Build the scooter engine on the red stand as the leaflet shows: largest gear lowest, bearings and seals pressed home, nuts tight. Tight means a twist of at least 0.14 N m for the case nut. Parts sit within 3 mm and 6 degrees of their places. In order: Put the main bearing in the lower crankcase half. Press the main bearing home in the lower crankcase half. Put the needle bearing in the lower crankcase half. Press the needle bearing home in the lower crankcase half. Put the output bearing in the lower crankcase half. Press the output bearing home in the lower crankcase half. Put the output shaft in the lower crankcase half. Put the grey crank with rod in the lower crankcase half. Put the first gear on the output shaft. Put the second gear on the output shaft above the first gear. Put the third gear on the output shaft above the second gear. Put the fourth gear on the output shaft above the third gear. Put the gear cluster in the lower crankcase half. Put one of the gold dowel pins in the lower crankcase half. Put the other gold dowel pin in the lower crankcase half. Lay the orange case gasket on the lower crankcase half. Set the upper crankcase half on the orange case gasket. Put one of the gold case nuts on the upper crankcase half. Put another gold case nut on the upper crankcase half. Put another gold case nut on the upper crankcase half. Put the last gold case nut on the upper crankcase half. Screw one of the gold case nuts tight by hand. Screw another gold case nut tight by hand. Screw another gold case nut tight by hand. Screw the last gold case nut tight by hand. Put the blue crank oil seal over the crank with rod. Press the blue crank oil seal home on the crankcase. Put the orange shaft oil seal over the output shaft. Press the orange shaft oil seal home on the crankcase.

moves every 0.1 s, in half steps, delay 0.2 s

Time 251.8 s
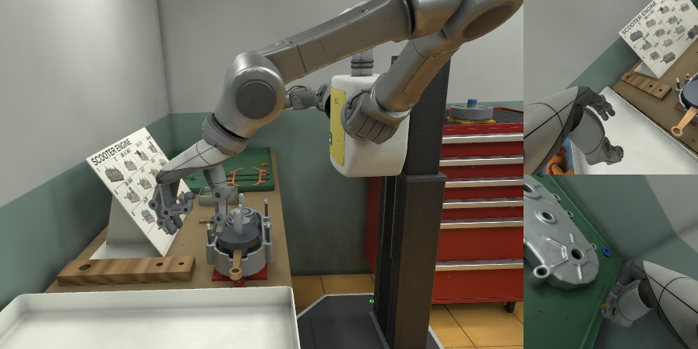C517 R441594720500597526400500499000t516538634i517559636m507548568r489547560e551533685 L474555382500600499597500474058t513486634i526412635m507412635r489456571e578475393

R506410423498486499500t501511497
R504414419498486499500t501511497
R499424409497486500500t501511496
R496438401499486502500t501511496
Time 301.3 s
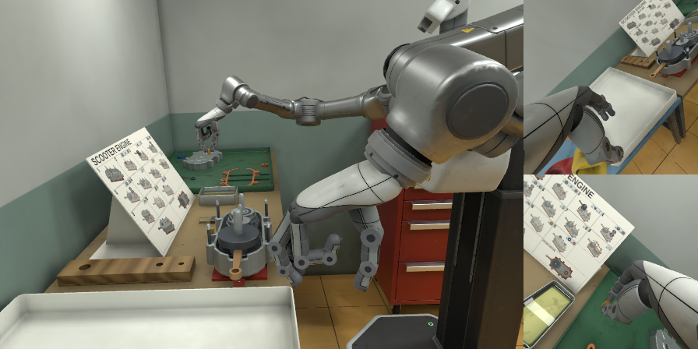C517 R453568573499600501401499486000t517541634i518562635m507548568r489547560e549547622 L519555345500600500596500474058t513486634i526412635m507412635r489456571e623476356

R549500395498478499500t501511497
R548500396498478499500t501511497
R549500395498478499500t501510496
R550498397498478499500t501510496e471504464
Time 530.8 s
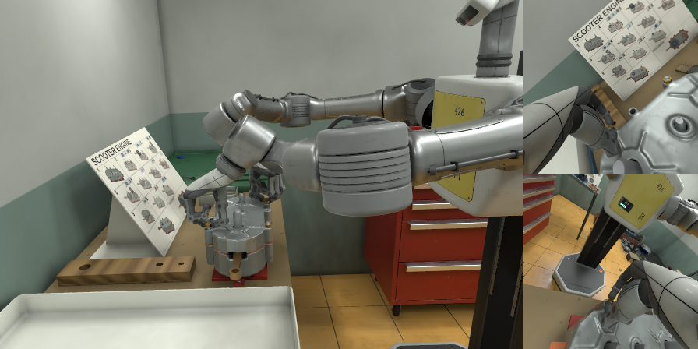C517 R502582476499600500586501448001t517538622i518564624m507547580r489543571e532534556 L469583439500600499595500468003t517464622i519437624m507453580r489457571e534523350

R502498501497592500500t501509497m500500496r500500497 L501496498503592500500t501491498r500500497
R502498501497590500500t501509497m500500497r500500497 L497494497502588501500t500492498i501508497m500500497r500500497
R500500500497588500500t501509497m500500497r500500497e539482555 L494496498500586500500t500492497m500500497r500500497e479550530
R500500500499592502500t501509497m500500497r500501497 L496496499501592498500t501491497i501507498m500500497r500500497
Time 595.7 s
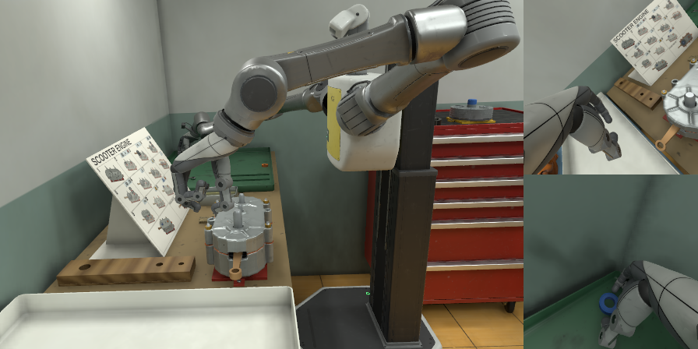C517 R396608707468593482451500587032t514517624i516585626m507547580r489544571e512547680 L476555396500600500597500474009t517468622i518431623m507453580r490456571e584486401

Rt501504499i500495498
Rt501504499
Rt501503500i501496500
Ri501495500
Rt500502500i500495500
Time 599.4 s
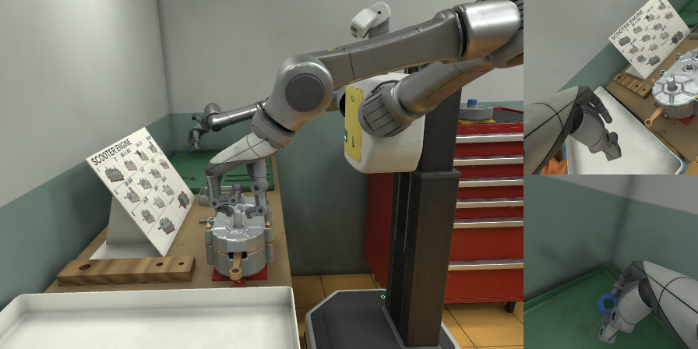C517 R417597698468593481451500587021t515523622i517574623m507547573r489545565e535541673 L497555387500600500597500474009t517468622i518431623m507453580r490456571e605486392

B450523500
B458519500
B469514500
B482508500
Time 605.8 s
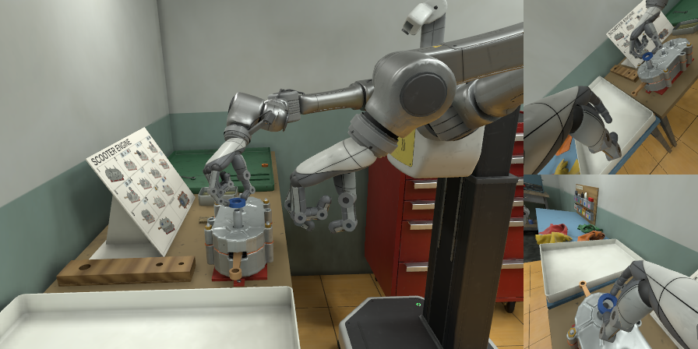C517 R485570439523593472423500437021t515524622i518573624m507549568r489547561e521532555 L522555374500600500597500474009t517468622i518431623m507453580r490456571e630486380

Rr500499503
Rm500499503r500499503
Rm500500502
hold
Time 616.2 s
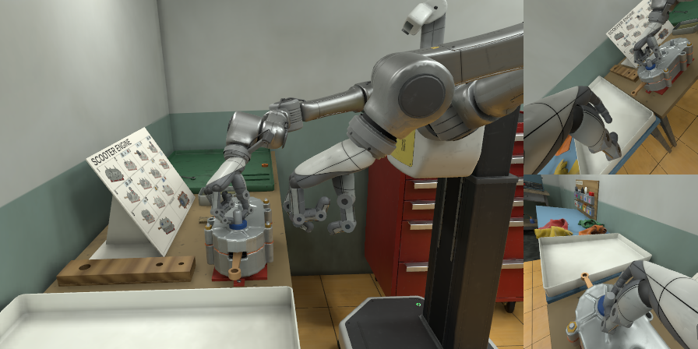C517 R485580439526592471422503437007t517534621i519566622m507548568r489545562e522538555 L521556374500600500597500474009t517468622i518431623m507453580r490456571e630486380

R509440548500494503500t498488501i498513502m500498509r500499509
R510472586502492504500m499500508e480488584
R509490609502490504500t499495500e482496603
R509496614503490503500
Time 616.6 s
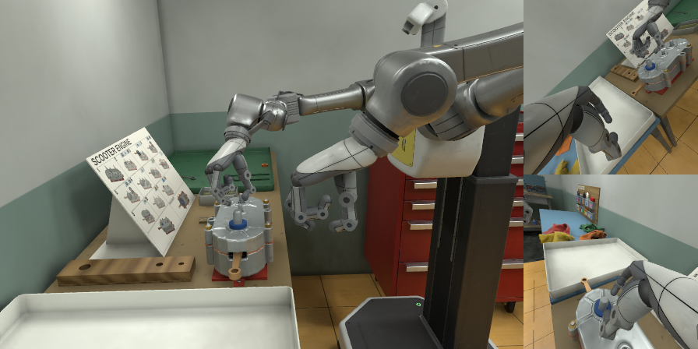C517 R486569448525593472424501434022t515523622i517578624m507546578r489543570e519533565 L522555374500600500597500474009t517468622i518431623m507453580r490456571e630486380

R511498615503490503500
R512500614503490503500
R512500614503490503500
R512500614505490504500
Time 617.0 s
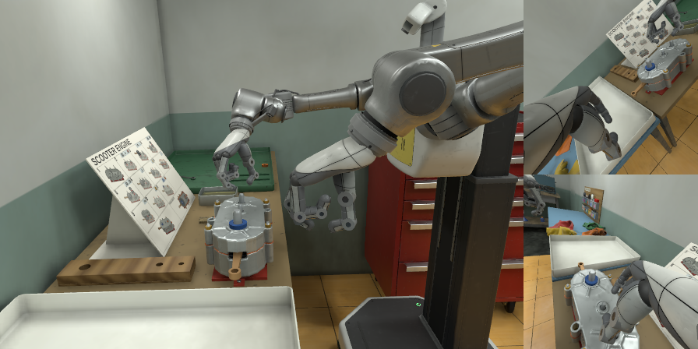C517 R488569472523594475429499430025t515522622i517579624m506547580r489544571e518534588 L522555375500600500597500474009t517468622i518431623m507453580r490456571e630486380

R511500615505490504500e518490601
R509498614503490503500
R512500614503490503500
R512500614505490504500
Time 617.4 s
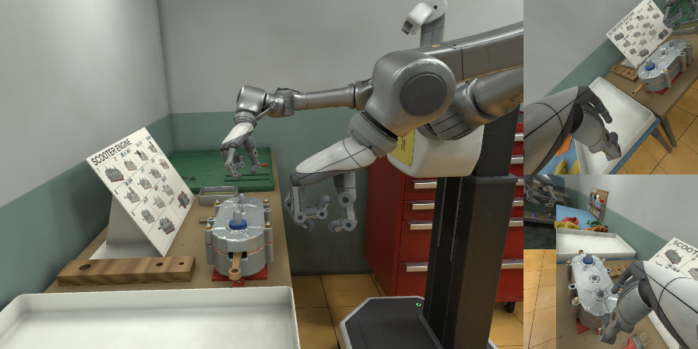C517 R490569495521595478434498425025t515522622i517579624m506547580r489544571e522533610 L522555375500600500597500474009t517468622i518431623m507453580r490456571e630486380

R511500615505490504500
R509498614503490503500
R512498614503490503500
R512498614503490503500
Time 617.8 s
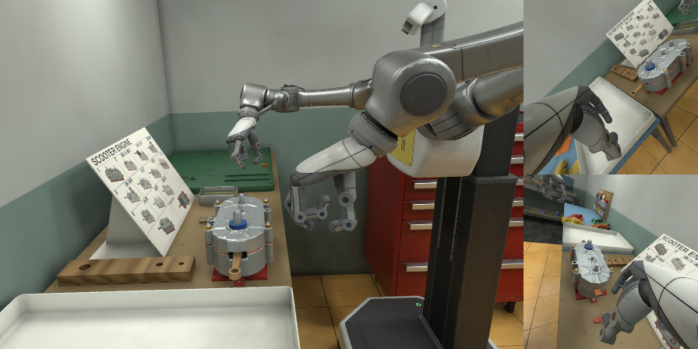C517 R492569516519596481438497421025t515522622i517579624m506547580r489544571e528533625 L522555375500600500597500474009t517468622i518431623m507453580r490456571e630486380

R512500614503490503500
R509500614505490504500e560480574
R509498614505490504500e560474565
R509498614503490503500
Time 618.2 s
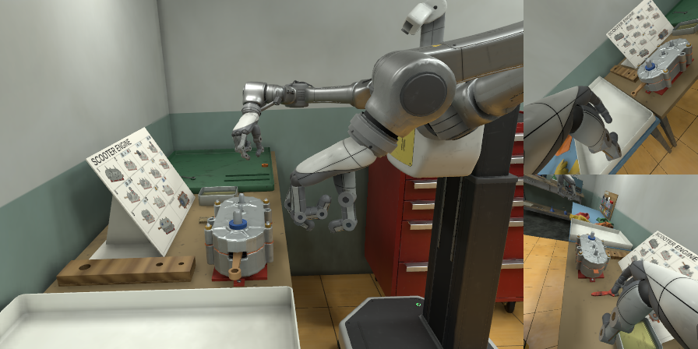C517 R494569542517597485444497417025t515522622i517579624m506547580r489544571e543529647 L522555375500600500597500474009t517468622i518431623m507453580r490456571e630486380

R512500614503490503500
R511498615503490503500
R511498615505490504500
R511500615505492504500
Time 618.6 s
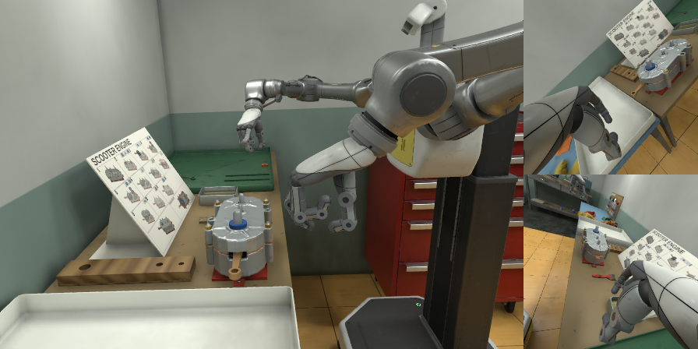C517 R496568565515598488450497413025t515522622i517579624m506547580r489544571e557525660 L522555375500600500597500474009t517468622i518431623m507453580r490456571e630486380

R511500615503492503500
R511498615503490503500e560476531
R511498613503490503500
R511500613505490504500
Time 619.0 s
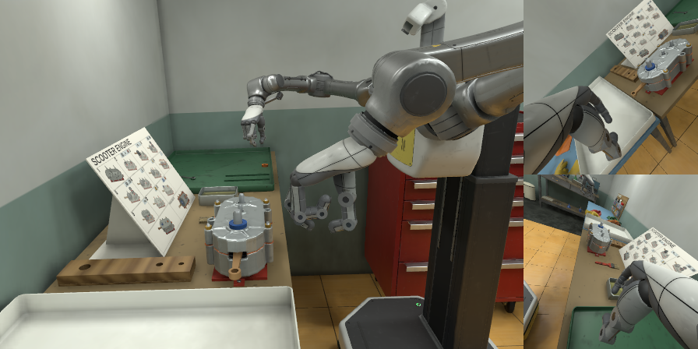C517 R498568589513599490456497410025t515522622i517579624m506547580r489544571e571521668 L522555375500600500597500474009t517468622i518431623m507453580r490456571e630486380

R511500613505492504500
R509498614505492504500
R511498613503490503500
R511500613503488503500
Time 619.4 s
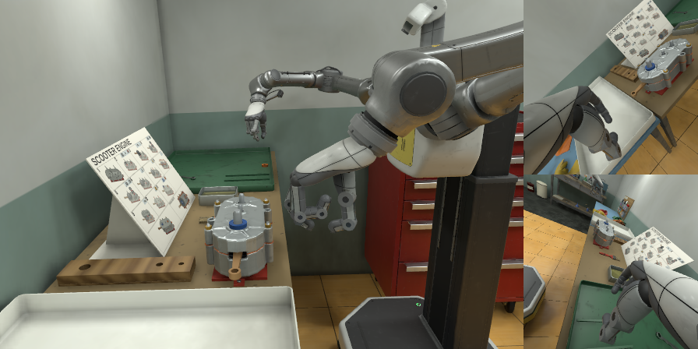C517 R500568612510599493462498408025t515522622i517579624m506547580r489544571e582517673 L522555375500600500597500474009t517468622i518431623m507453580r490456571e630486379

R512502608505486507500
R512508606506484508500e517490504
R511520603505486507500
R509540596505490504500
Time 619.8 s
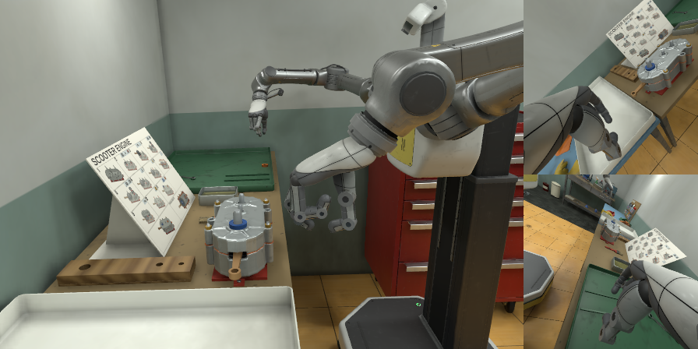C517 R502569635506600497471498404025t515522622i517579624m506547580r489544571e588515674 L522555375500600500597500474009t517468622i518431623m507453580r490456571e630486379

R510566577503492503500
R507582556503494503500
R505584531503494503500
R504576514503496503500
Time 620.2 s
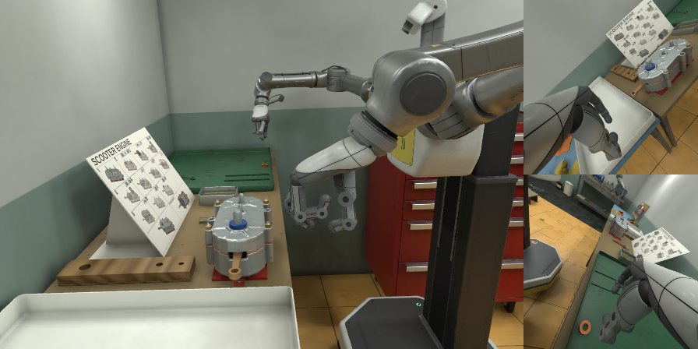C517 R503579651503600498477499403025t515522622i517579624m506547580r489544571e589517675 L522555375500600500597500474009t517468622i518431623m507453580r490456571e630486379

R505564504503496503500
R503552500503496503500
R503536500
R503524500502498501500e494508498
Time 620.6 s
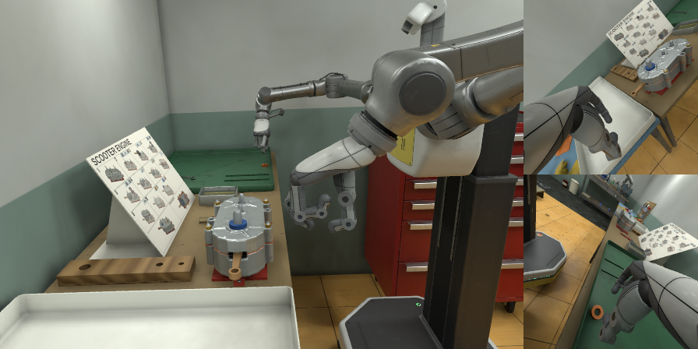C517 R504595654501600500481500402025t515522622i517579624m506547580r489544571e588526675 L522555375500600500597500474009t517468622i518431623m507453580r490456571e630486379

Re493498499
R501502498
hold
hold
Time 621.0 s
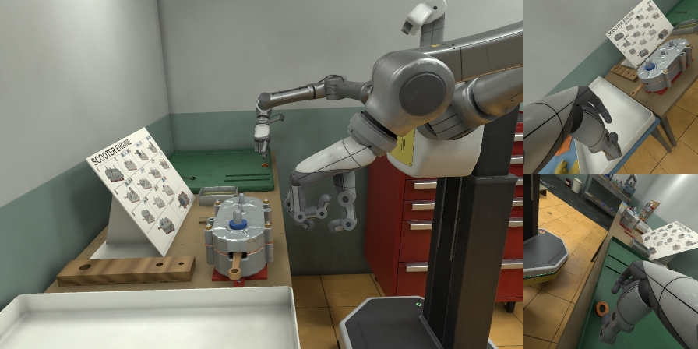C517 R504599654501600500482500402025t515522622i517579624m506547580r489544571e588526675 L522555375500600500597500474009t517468622i518431623m507453580r490456571e630486379

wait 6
R501498498
hold
hold
R501502498
R501516498
R502530501500500503500
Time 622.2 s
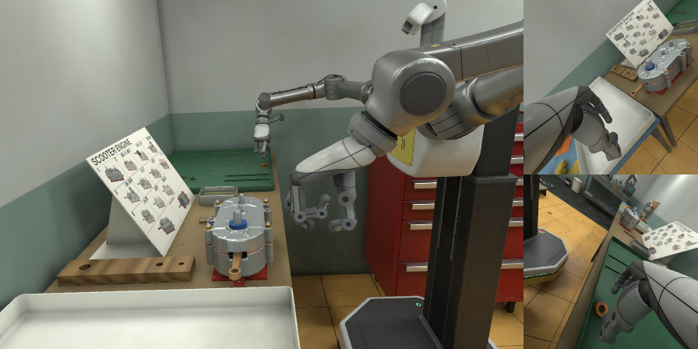C517 R503599653501600500482501402025t515522622i517579624m506547580r489544571e587526675 L522555375500600500597500474009t517468622i518431623m507453580r490456571e630486379

R502536501
R501534498
R501528498
R500518500
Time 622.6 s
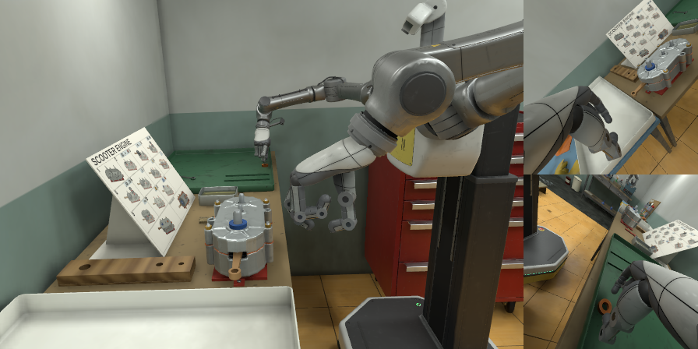C517 R503604654500600500482500402025t515522622i517579624m506547580r489544571e587529675 L522555375500600500597500474009t517468622i518431623m507453580r490456571e630486379

R502508501
hold
hold
Rt500502500i500498500
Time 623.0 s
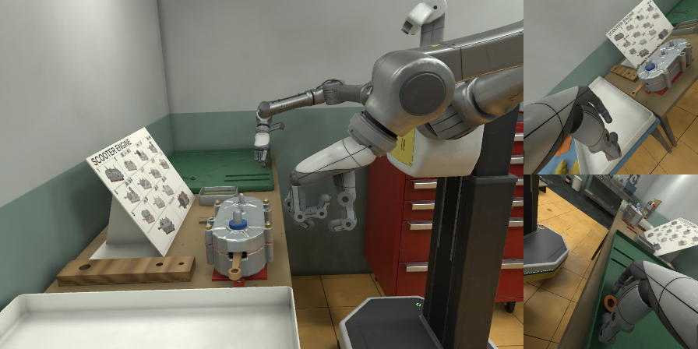C517 R503609653500600500482500402025t515522622i517579624m506547580r489544571e586531674 L522555375500600500597500474009t517468622i518431623m507453580r490456571e630486379

Rt501506500i501495500
Ri501495500
Rt501505500i501495500
Rt501505500i501495500
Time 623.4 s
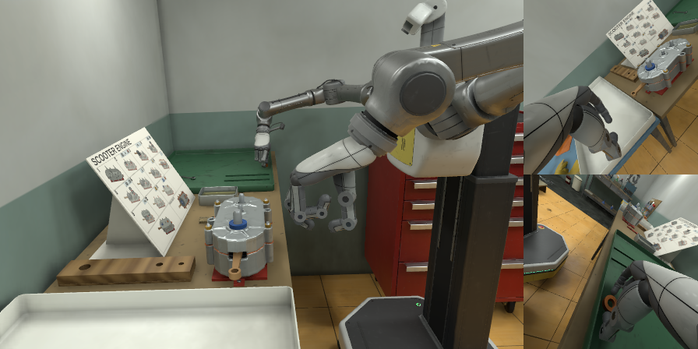C517 R503609653500600500482500402020t516526622i517576624m506547580r489544571e586531674 L522555375500600500597500474009t517468622i518431623m507453580r490456571e630486379

Rt501505500i500495500
Rt500500499i500498500
Rt500502499i500497499
Rt501506498i501494497m500500497r500500497
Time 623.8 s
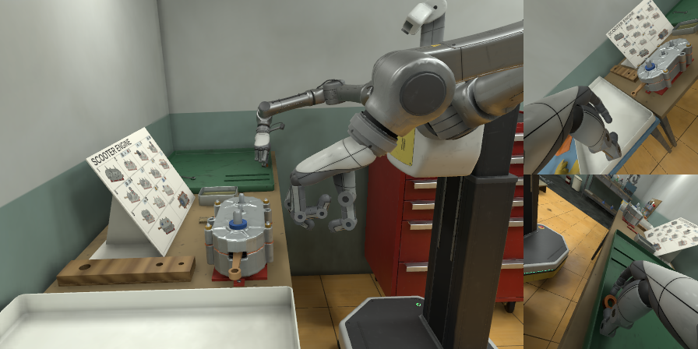C517 R503609653500600500482500402013t516530623i518572624m506547580r489544571e586531674 L522555375500600500597500474009t517468622i518431623m507453580r490456571e630486379

Rt501507498i501493497
Rt500507499m501500496r500500497
Rt500507499m501500497r500500497
Rt500506499m500500497r500500497
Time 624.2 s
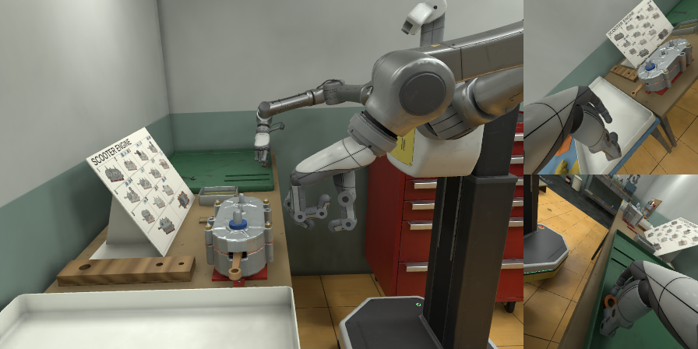C517 R503609653500600500482500402012t516530622i518571623m506547577r489544568e586531674 L522555375500600500597500474009t517468622i518431623m507453580r490456571e630486379

Rt500506498m500500497r500500497
hold
R501496498t500506498m500500497r500501497
R501480490
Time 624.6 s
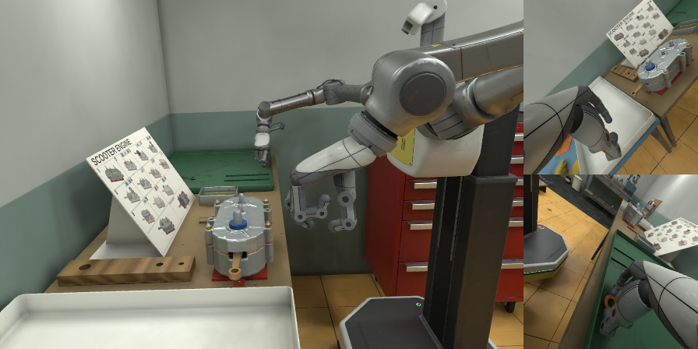C517 R503609653500600500482500402012t516531622i518571623m507547573r489544565e586531674 L522555375500600500597500474009t517468622i518431623m507453580r490456571e630486379

R500464476t500506499m500500497r500501497
R498454451
R495450427t500506498m500501498r500501499
R492446411t500506498r500502499
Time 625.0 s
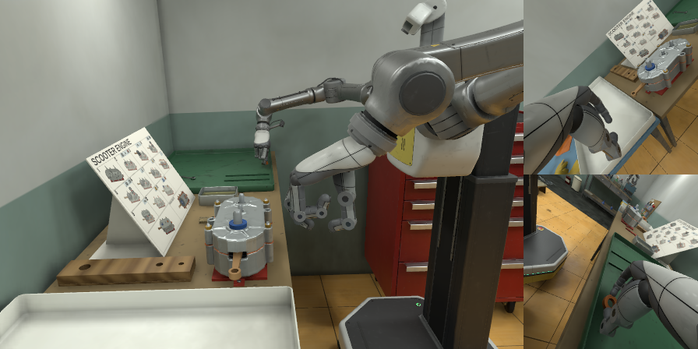C517 R503603648500600501482501402012t516530622i518571623m507547569r489545561e587528675 L522555375500600500597500474009t517468622i518431623m507453580r490456571e630486379

R493442404t500506498m500501499
R493442401t500506498e480482493
R492442400t500506498e474482490
R493442401497500500500t500506499
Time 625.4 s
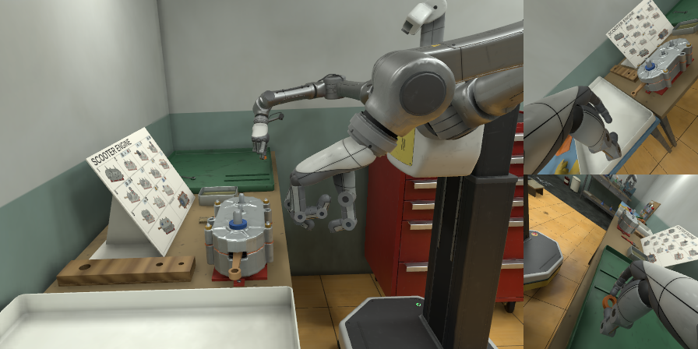C517 R501593631500600501482501402013t516531622i518571623m507548568r489547560e586526674 L522555375500600500597500474009t517468622i518431623m507453580r490456571e630486379

R493442401t500506499
R493446398t500506499
R491448397t500506498
R493456396t500507498
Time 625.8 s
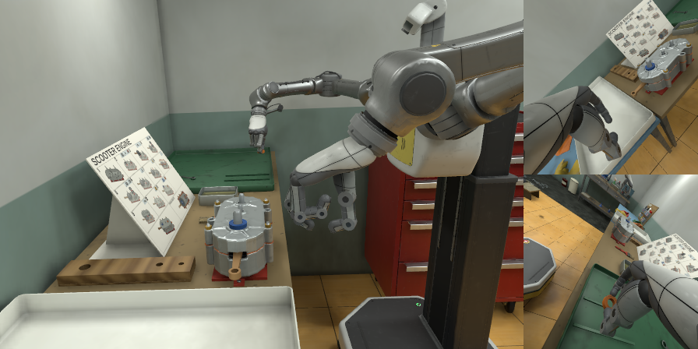C517 R499580607500600501482501402013t516530622i518571623m507548568r489547560e578523671 L522555375500600500597500474009t517468622i518431623m507453580r490456571e630486379

R493462393t500506498
R492470390t500506498e435508465
R491478389t500506498e432508459
R492488387t500506499e430512452
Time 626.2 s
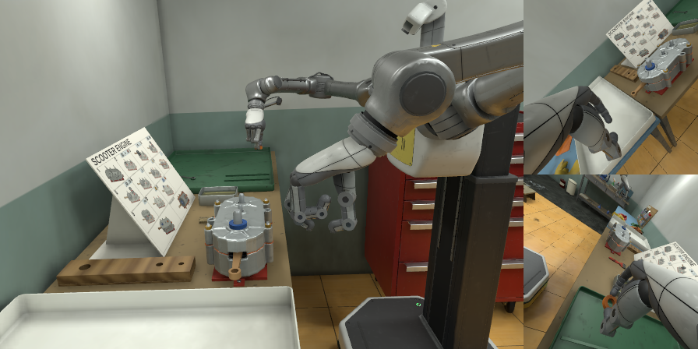C517 R497572585500600501482501402013t516531622i518571623m507548568r489547560e565524665 L522555375500600500597500474009t517468622i518431623m507453580r490456571e630486379

R492494387t500506499
R492496387t500506499
R491496389t500507498
R491500389t500507498
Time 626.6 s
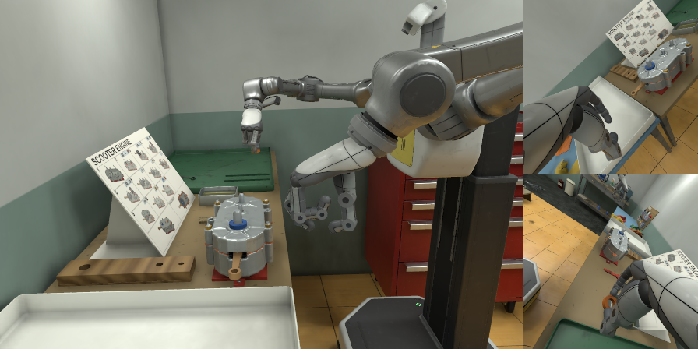C517 R494570561500600501482501402013t516530622i518571623m507548568r489547560e550527654 L522555375500600500597500474009t517468622i518431623m507453580r490456571e630486380

R491500389t500506498
R492500387t500506498e436510418
R492498387t500506498e440506413
R491498389t500506498e444504409
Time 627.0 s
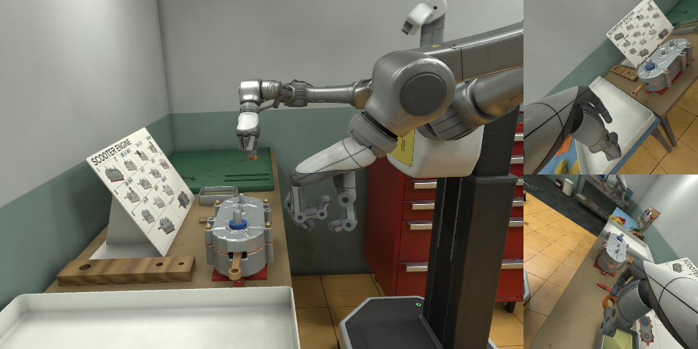C517 R492570540501600501482501402013t516531622i518571623m507548568r489547560e539530642 L522555375500600500597500474009t517468622i518431623m507453580r490456571e630486380

R491500389t500506499
R491498389t499506499
R491498389t499506499
R491500391t500507498
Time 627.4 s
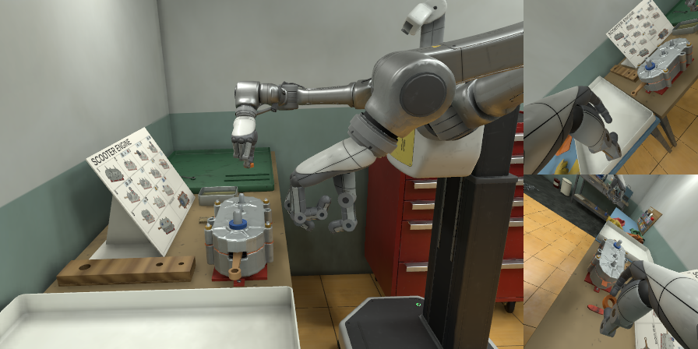C517 R490570512501600501482501402013t516530622i518571623m507548568r489547560e525530618 L522555374500600500597500474009t517468622i518431623m507453580r490456571e630486380

R491500394t500507498
R493502404t499507498
R493506417t499506498
R492510432t499506498e492500432
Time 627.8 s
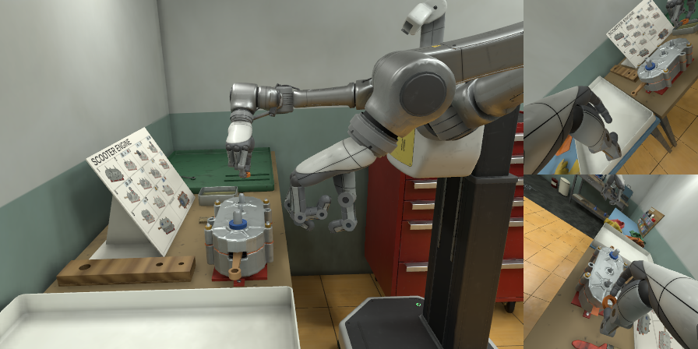C517 R488570490501600501482501402013t516531622i518571623m507548568r489547560e519531597 L522555374500600500597500474009t517468622i518431623m507453580r490456571e630486380

R495514448t499506498
R496512465t499506498
R497510476t499506498
R499506489t499506499
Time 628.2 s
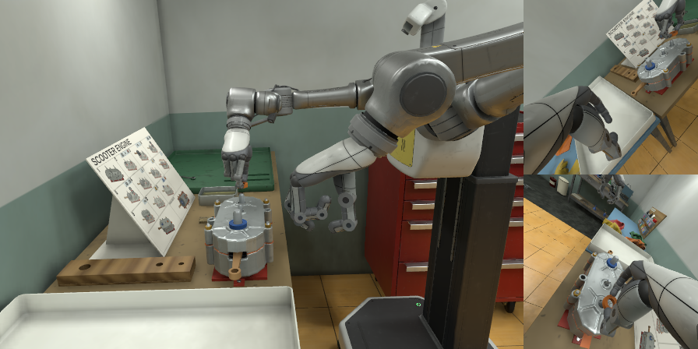C517 R487573477500600501482501402013t516531622i518571623m507548568r489547560e518531585 L522555374500600500597500474009t517468622i518431623m507453580r490456571e630486380

Rt499506499
Rt499507498
Rt499507498
Rt499507498
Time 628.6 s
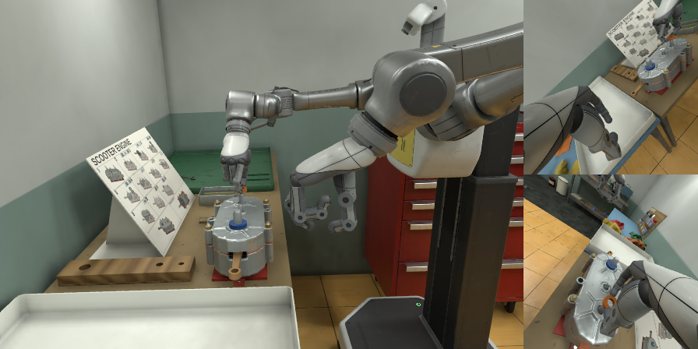C517 R486574475500600500482500402013t516530622i518571623m507548568r489547560e518531584 L522555375500600500597500474009t517468622i518431623m507453580r490456571e630486380

Rt499507498
Rt499507498
Rt499507498
Rt499507498
Rt499507498
Rt499507498
Rt499506498
Rt499506498
R502496504t499507498
Rt499507499
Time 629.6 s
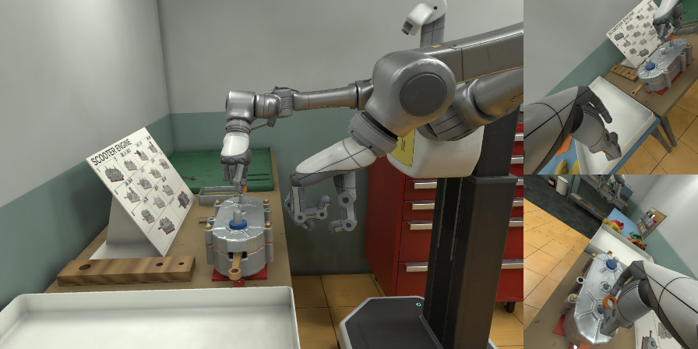C517 R486574476500600500482500402013t516531622i518571623m507548568r489547560e518531584 L522555375500600500597500474009t517468622i518431623m507453580r490456571e630486380

Rt499506499
Rt499506498
Rt499507498
R502504501t499507498
